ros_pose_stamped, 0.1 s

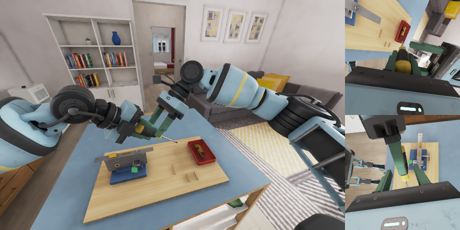R 512 -65 274, -13 64 -75, 98 21 0, 58. L 508 -47 262, 16 -72 -67, 14 -66 74, 29. Base. Camera 195 -27 507, 82 -26 -51, -30 -95 0
right_pose: {position: {x: 0.5124, y: -0.0651, z: 0.2740}, orientation: {x: -0.589, y: -0.728, z: -0.223, w: 0.272}}
right_gripper: {position: 0.0579}
left_pose: {position: {x: 0.5083, y: -0.0465, z: 0.2624}, orientation: {x: 0.909, y: 0.099, z: 0.044, w: 0.402}}
left_gripper: {position: 0.0289}
base: {forward: 0.0000, left: 0.0000, turn_left: 0.000}

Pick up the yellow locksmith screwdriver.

right_pose: {position: {x: 0.5170, y: -0.0885, z: 0.3004}, orientation: {x: -0.588, y: -0.728, z: -0.222, w: 0.272}}
left_pose: {position: {x: 0.5107, y: -0.0448, z: 0.2643}, orientation: {x: 0.909, y: 0.147, z: 0.022, w: 0.390}}
left_gripper: {position: 0.0000}
base: {forward: -0.0001, left: 0.0000, turn_left: 0.000}
